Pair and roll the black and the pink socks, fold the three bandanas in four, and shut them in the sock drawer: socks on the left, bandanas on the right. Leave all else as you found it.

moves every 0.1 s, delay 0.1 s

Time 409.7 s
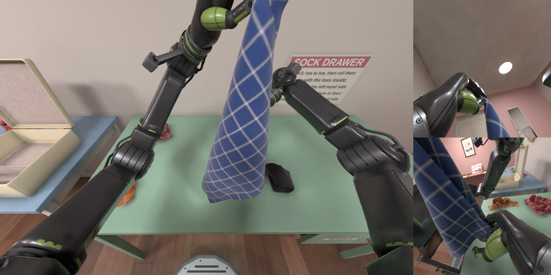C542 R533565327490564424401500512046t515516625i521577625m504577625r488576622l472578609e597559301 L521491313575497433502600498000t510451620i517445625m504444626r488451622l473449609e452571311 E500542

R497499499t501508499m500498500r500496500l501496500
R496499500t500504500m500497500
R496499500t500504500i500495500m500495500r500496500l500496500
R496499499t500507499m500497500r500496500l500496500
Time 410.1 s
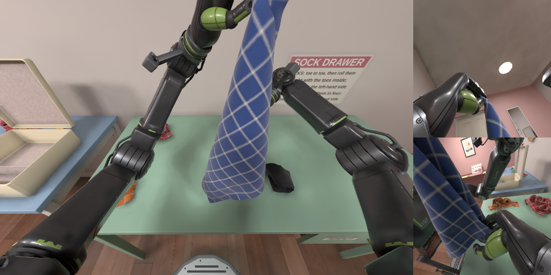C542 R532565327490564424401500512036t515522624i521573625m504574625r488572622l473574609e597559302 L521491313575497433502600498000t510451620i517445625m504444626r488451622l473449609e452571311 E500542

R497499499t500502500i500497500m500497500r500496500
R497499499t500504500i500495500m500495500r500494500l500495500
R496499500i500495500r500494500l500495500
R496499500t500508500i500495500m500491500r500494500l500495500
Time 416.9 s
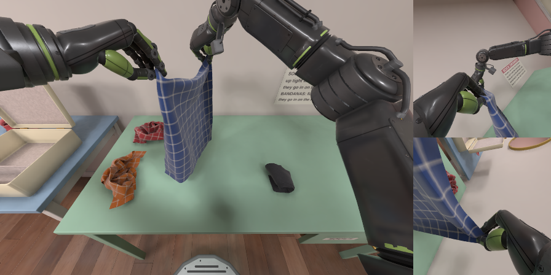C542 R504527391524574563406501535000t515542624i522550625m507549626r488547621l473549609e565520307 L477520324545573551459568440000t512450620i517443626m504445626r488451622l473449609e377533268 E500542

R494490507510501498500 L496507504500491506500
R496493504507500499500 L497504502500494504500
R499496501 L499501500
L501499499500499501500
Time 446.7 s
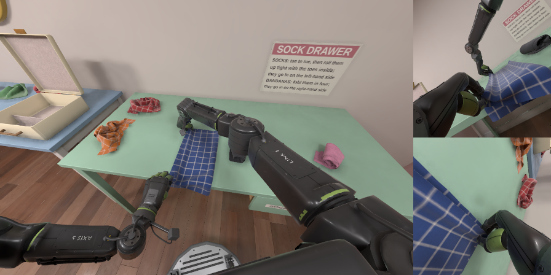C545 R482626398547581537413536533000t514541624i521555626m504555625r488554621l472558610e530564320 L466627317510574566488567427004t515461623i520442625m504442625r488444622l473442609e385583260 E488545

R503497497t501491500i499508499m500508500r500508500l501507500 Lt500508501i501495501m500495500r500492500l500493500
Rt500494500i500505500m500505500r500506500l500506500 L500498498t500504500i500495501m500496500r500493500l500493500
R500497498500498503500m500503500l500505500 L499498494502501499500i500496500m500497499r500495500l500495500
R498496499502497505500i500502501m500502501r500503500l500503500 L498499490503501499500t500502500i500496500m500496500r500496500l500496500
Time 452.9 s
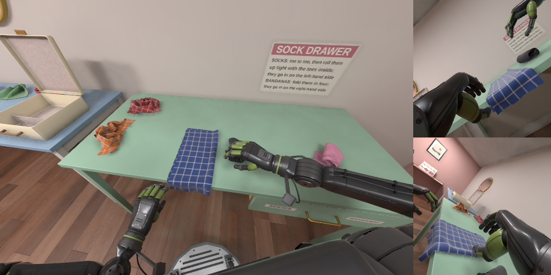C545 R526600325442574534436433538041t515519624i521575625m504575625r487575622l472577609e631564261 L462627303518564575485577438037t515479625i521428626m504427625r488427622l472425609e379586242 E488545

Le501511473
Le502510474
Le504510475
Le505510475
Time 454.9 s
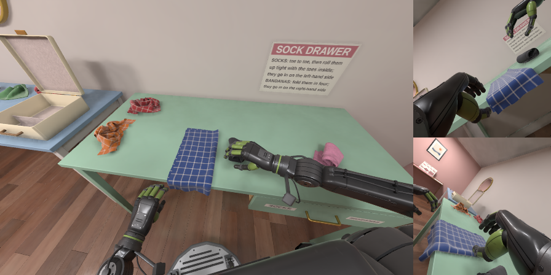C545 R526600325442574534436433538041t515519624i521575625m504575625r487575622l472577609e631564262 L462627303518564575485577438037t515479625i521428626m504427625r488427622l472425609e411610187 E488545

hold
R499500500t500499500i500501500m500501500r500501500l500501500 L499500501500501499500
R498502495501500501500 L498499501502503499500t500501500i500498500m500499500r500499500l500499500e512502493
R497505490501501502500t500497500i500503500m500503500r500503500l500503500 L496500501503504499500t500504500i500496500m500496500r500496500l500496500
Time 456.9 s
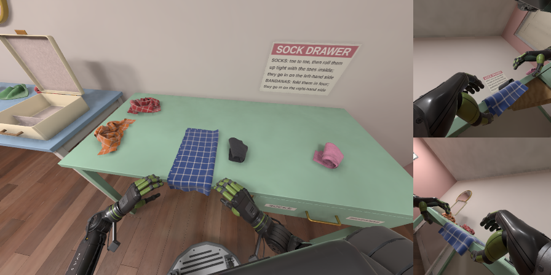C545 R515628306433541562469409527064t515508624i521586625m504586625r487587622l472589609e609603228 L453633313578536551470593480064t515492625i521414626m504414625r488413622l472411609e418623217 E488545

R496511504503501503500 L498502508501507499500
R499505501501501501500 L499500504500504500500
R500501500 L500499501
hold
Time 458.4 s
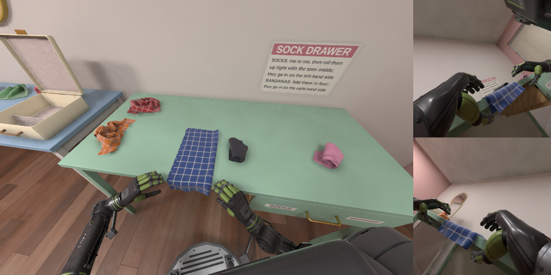C545 R513634308432534565475406524066t515506624i521587625m504587625r487587622l472589609e604609229 L453635316585534541470594485065t515493625i521413626m504413625r487413622l472411609e416622227 E488545

R499499505 L502499505
R499499505 L503498505
R499499506 L503498505
R499499506 L503499505
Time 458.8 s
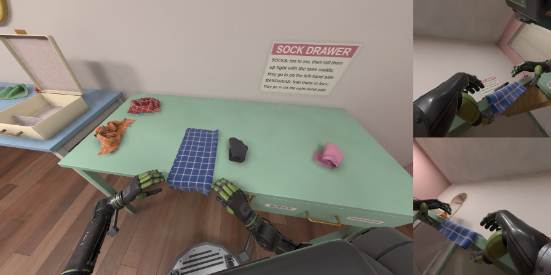C545 R513634310432534565475406524066t515506624i521587625m504587625r487587622l472589609e603610230 L454634318585534541470594485065t515493625i521413626m504413625r487413622l472411609e417623229 E488545

R499500505 L502499505
R499500505 L502499505
R499499505 L502499505
R500499506 L503499505
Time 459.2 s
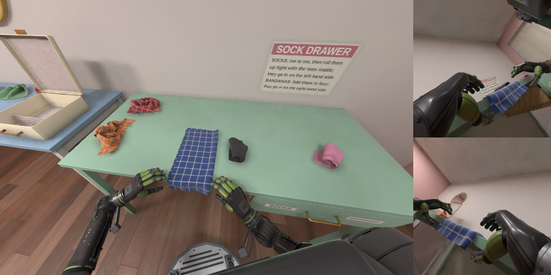C545 R512634313432534565475406524066t515506624i521587625m504587625r487587622l472589609e603610232 L455634320585534541470594485065t515493625i521413626m504413625r487413622l472411609e417623231 E488545

R500499506 L503499505501499500500
R499499505 L502498505
R498499505 L502498505
R498499505 L503499505
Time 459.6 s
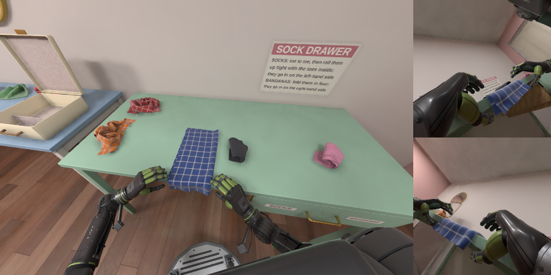C545 R512633315432534565475406524066t515506624i521587625m504587625r487587622l472589609e602611233 L456634323584534542470594485065t515493625i521413626m504413625r487413622l472411609e418623232 E488545

R498499505 L504499505
R498499505 L504498504
R497499505 L504498503
R497499504 L505499503
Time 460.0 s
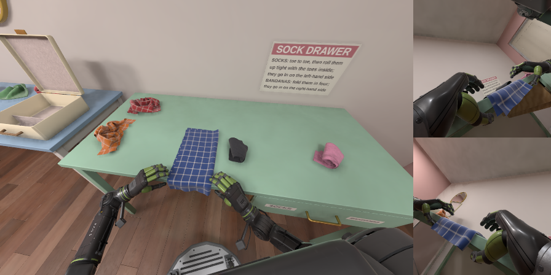C545 R511633317432534565475406524066t515506624i521587625m504587625r487587622l472589609e602612235 L457633324584534542470594485065t515493625i521413626m504413625r487413622l472411609e419623234 E488545

R496499503 L505499503
R496499503 L505499502
R495499503 L505499501
R495499503 L505499501
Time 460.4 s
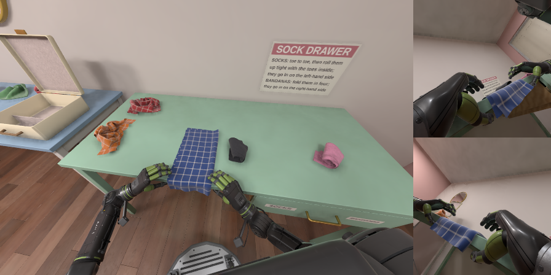C545 R509633319432534565475406524066t515506624i521587625m504587625r487587622l472589609e600613236 L460633326584534542470594485065t515493625i521413626m504413625r487413622l472411609e420623235 E488545

R495499502 L505499501
R494499502 L505499500
R494499501 L506499500
R495499501 L506499500
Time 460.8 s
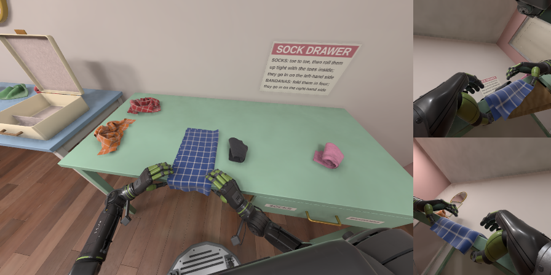C545 R507633320432534565475406524066t515506624i521587625m504587625r487587622l472589609e598615237 L462633326584534542470594485065t515493625i521413626m504413625r487413622l472411609e421623235 E488545

R495499501 L506499499t499500500
R494500502 L505500499
R494499502 L505500500
R495499501 L505499500
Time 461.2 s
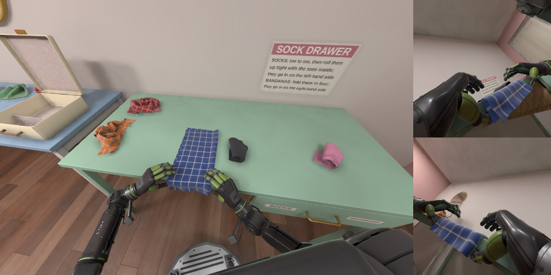C545 R505633321432534565475406524066t515506624i521587625m504587625r487587622l472589609e597616238 L464633326584534542470594485066t515494625i521413626m504413625r487413622l472411609e422624234 E488545

R495499501 L506499499
R494499500 L506499499t500499499
R494499499t500501500 L505498498
R495498498 L504498497
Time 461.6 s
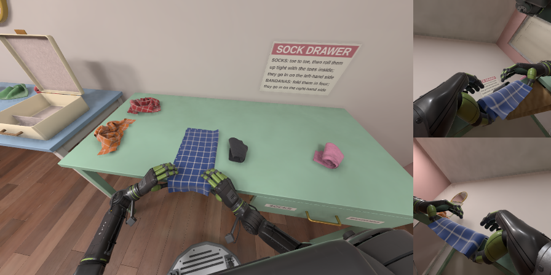C545 R502633321432534565475406524066t515506624i521587625m504587625r487587622l472589609e595617238 L467633326584534542470594485066t515494625i521413626m504413625r487413622l472411609e423624234 E488545

R496498497 L503499496
R498498496 L501498495
R499498495 L499498494
R499498494t500503500i500499500m500499500r500495500l500494500 L499498495t500498501i500501500m500501500r500501500l501501500
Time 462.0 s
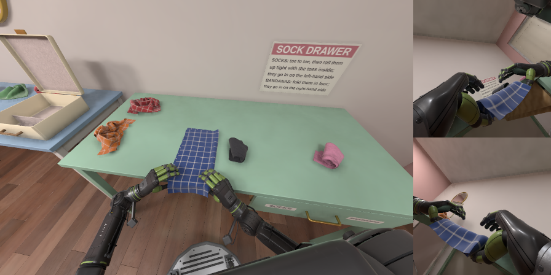C545 R501632320432534565475406524066t515507624i521587625m504587625r487587622l472589609e594618237 L468632324584534542470594485065t515493624i521413626m504413625r487413622l472411609e423625232 E488545

R499497495t500508500i500496500m500498500 L499497495
R500496495t501515499i500493500m500496499r500495500 L498496495i500504500m500504500r500504500l500503500
R500495496t501525497i499487499m500493499r500497500l500499499 L498495496t501490500i500502500m500502500r500505500l500504500
R500494497t501529495i499486499m500491499r500496500l500498500 L499495496t501479498i499508499m500504499
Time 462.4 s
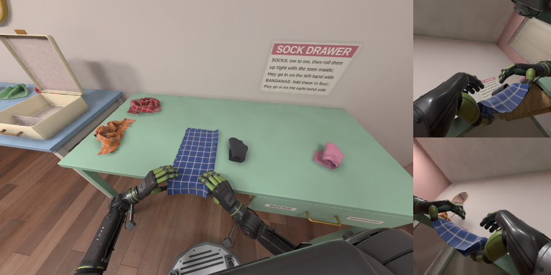C545 R500632317432535565475406524060t516510624i521583625m504585625r487582622l472583609e594617235 L468631322584534542470594485063t515493625i521415626m504415625r488414622l473413609e422624229 E488545

R500499500t498497500i500501500m500497500r500499500l501500500 L500500500t501478497i499508499m500504499r500503500l500503500
Rt499495500l500501500 Lt501479496i500510499m500507499r500505500l500504500
Rt498494501m500502501l500501500 Lt499483496i500511499m500509499r500508500l500508500
Rt498496500 Lt499486497i500510499m500510500r500509500l500508500
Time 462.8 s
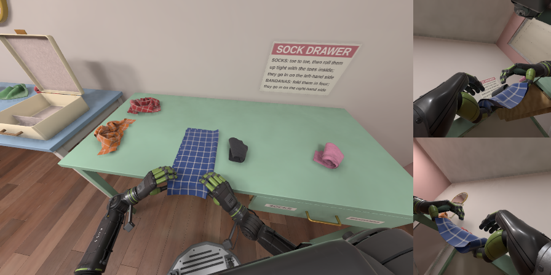C545 R500631317432534565475406524049t516515624i521578625m504579625r487580622l473583609e594617235 L467631321584534542470594485036t518473623i520424625m504420624r488419622l473418609e422624229 E488545

Lt499488497i500510498m500509499r500508500l500508500
Lt499489497i500508498m500508499r500507500l500507500
Lt496519504i500493502m500497501r500499500l500499500
Lt496531505i500483503m500488502r500489500l500490500
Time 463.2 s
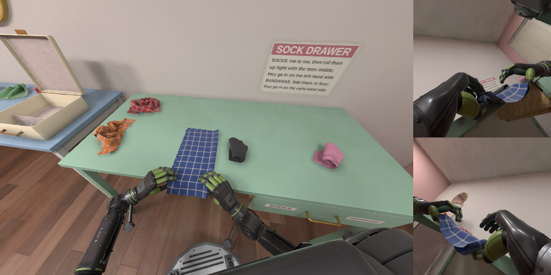C545 R500631317432534565475406524054t515511624i521580625m504580625r487580622l472583609e594617235 L467631321584534542470594485010t518459619i521436623m504431624r488430622l473428609e422624229 E488545

Rt499500500 Lt497533505r500489500l500490500
Lt495533503l500493500
Rt499501500 Lt497518500
Lt499503500r500499500
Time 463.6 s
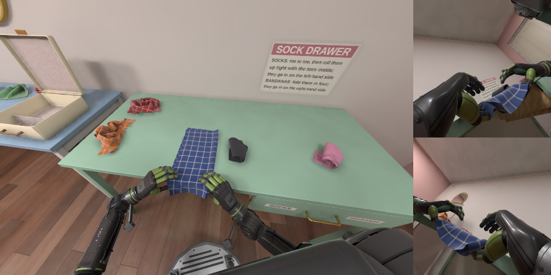C545 R500631317432534565475406524054t515511624i521580625m504580625r487580622l472583609e594617235 L467631321584534542470594485054t515489624i521420626m504420626r488420622l472418610e422624229 E488545

Rt499501500 Lt500494501
Rt499501500 Lt501491500
Rt499502500
Lt500495500
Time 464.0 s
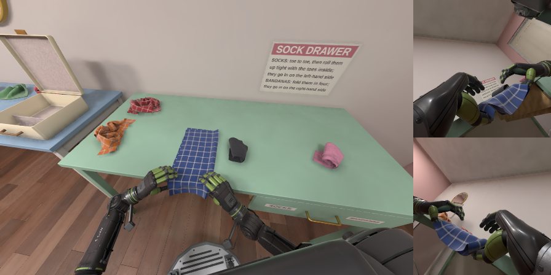C545 R500631317432535565475406524054t515512624i521580625m504580625r487580622l472583609e594617235 L467631321584534542470594485056t515491625i521420626m504420626r487419622l472417610e422624229 E488545

Lt500497500
Lt500497500
Rt499502500
hold
hold
hold
Rt499502500 Lt499500500
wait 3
R500499499t499502500 L500499499i500501500m500501500r500501500
R500497498t500502500i500499500m500499500r500496500l500496500 L500497497500500501500
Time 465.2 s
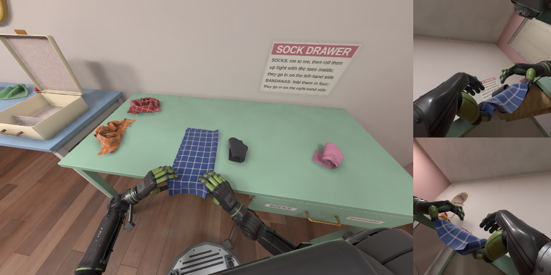C545 R500631317432535565475406524052t515513625i521580625m504580625r487580622l472583609e594617235 L467631321584534542470594485051t515486624i521420626m504420626r487419622l472417610e422624229 E488545

R500495496r500499500l500499500 L500494496499499501500
R499492494500502500500 L500492495499498501500
R498490495499504499500t500500499r500502500 L500491495499497502500
R498489497498504498500t500501500r500497500l500497500 L500489496499496502500r500504500l500504500
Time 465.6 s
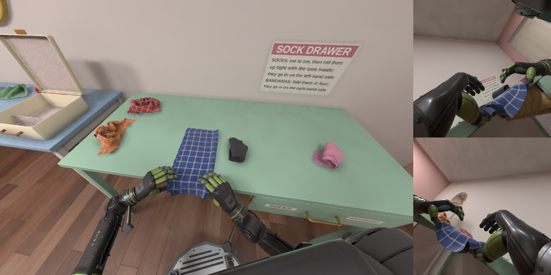C545 R500629315433534566475406524050t515515625i521580625m504579625r487579622l472581609e594617232 L467629320583535543469594484051t515486624i521420626m504421626r488420622l472417610e421624226 E488545

R499491498498505498500t500506500i500497500m500498500r500495500l500494500 L500491497499495502500t501493499i500504499m500502499r500506500l500507500
R500493498498505498500t500504500i500495500m500495500l500496500 L500493498498495503500t500495500i500505500m500505500r500504500l500502500
R501495498498505498500t500504500i500495500m500495500r500497500l500497500 L499495498498495502500t500495500i500506500m500505500r500503500l500503500
R501497498498504499500t500504500i500495500m500495500r500495500l500495500 L499497499499496502500t500497500i500505500m500504500r500505500l500503499
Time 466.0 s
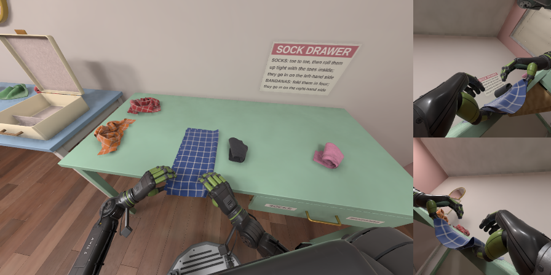C545 R500625314440539570474408529043t515519624i521576625m504576625r487575622l472577609e590617225 L467625319578540548466592479043t515481624i521424626m504424625r488425622l472422610e420624221 E488545

R501500499i500495500m500495500 L499500499t500497500i500505500m500505500l500503499
R501501499t500504500i500495500m500495500r500495500l500495500 L499501499t500496500i500506500m500505500r500505500l500504500
R501502499t500504500i500495500m500495500r500495500l500496500 L499502500i500506500m500505500r500505500l500506500
R501503499t500504500i500495500m500495500r500495500l500495500 L499502500t500491500i500506500m500505500r500505500
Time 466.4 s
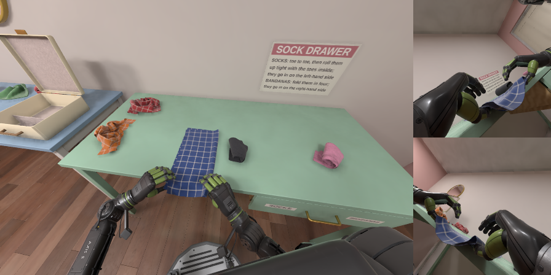C545 R500625314442540571475408531033t515523624i521570625m504570625r487570622l472571609e588616221 L467625318576541550465591477033t515478624i521431626m504429625r488430622l472426609e419623218 E488545

R501503499t500504500i500495500m500495500r500495500l500495500 L499502499t500496500i500505500m500505500r500505500l500505500
R500502499t500510500i500495500m500495500r500495500l500495500 L499502499t500491500i500506500m500505500r500506500l500505500
R501502499t500505500i500495500m500495500r500495500l500495500 L498502499t500496500i500506500m500505500r500505500l500505500
R501502499t500505500i500495500m500495500r500495500l501495500 L498503499t500496500i500506500m500505500r500506500l500505500
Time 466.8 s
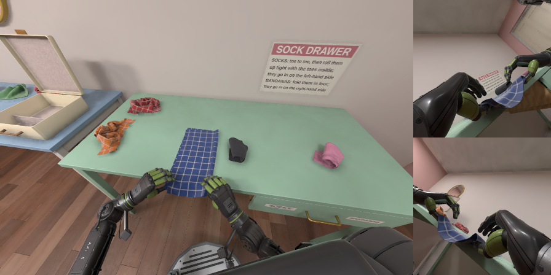C545 R501626313442540571475408531020t515530625i521564625m504564625r487563622l472565609e588616221 L466626318576541550465591477019t515471624i521438626m504435625r488437622l472434609e419623218 E488545

R501502499t500504500i500495500m500495500r500495500l501495500 L499503500t500496500i500505500m500505500r500506500l500505500
R501502499t500505500i500495500m500494500r500495500l500495500 L499502500t500496500i500506500m500505500r500506500l500505500
R501502499t500505500i500495500m500494500r500495500l500495500 L499501500t500496500i500507500m500505500r500506500l500505500
Rt500505500i500494500m500494500r500495500l500495500 L499501500t500495500i500507499m500505500r500506500l501505500
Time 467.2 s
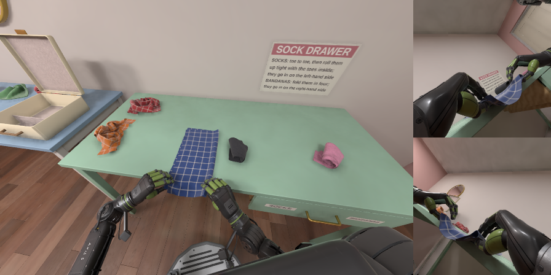C545 R501627312442540571475408531008t515535625i521558626m504558626r487557622l472559609e589616221 L465627317576541550465591478008t515466624i521445626m504442625r488444622l472440609e419623218 E488545

Rt500505500i500494500m500494500r500495500l500495500 L500501500t500495500i500508498m500505500r500506500l501505500
R500500501t500505500i500494500m500494500r500494500l500495500 Lt500495500m500505500r500506500l500505500
Rt500506500i500494499m500494500r500494500l500495500 Lt500494500m500505500l500505500
Rt500507499i500493498m500495499l500495500 Lt500493500i500504499m500506500l500505500
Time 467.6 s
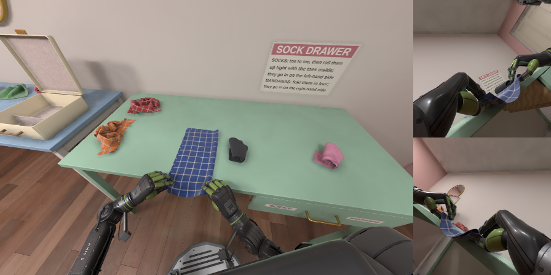C545 R501628312442540571475408531000t515538625i521553626m504551626r487551622l472553609e589616221 L465628317576541550465591477000t515464625i521450626m504447626r487451622l472446609e419623217 E488545

Rt500507499 Lt500495499i500502499m500504499l500505500
Rt502517494i499489496m501494497 Lt501481493i499510496m500506497
Rt503529487i498483493m501491495 Lt503468486i498517493m501509495
Rt505538480i497478490m502488493 Lt505460480i497520490m501511493
